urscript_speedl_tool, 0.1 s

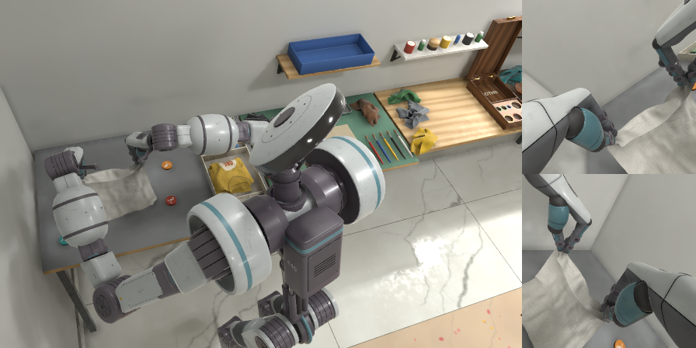R -322 1354 1091, -7 100 5, -77 -8 63, 0, tips 19 51 153, 31 59 154, 5 63 156. L -516 1353 1008, -2 100 7, 29 7 -95, 0, tips 21 -51 154, 31 -61 154, 4 -62 155. Base. Camera 1531, 8 78 61, 99 -10 0

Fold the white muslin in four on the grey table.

speedl(in_tool([-0.055, 0.091, 0.091, 0.00, 0.00, 0.00]), a=5) # right
rq_move(254) # right
set_thumb([0.000, 0.000, 0.000]) # right
set_index([0.000, 0.000, 0.000]) # right
set_middle([0.000, 0.000, 0.000]) # right
speedl(in_tool([-0.008, -0.105, 0.080, 0.00, 0.00, 0.00]), a=5) # left
rq_move(255) # left
set_thumb([0.000, 0.000, 0.000]) # left
set_index([0.000, 0.000, 0.000]) # left
set_middle([0.000, 0.000, 0.000]) # left
set_base([0.000, 0.000, 0.00])
